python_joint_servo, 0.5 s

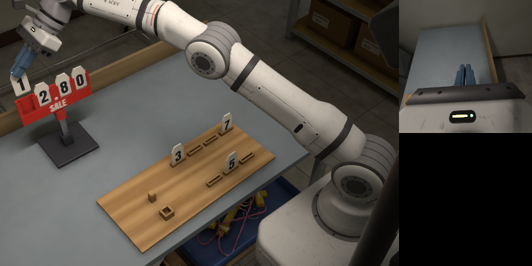R joints -24 58 32 -134 -73 -74, 725 465 1129, -2 75 -66, 100 2 -1, 3. Torso joints 495. Base. Camera -251 692 1872, 54 -43 -72, -62 -79 1
arm.servo_j([-0.419, 1.021, 0.555, -2.331, -1.274, -1.298])
arm.gripper.move(0.003)
torso.move(0.495)
base.move(0.000, 0.000, 0.000)

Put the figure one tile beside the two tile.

arm.servo_j([-0.419, 1.027, 0.577, -2.319, -1.251, -1.321])
arm.gripper.move(0.000)
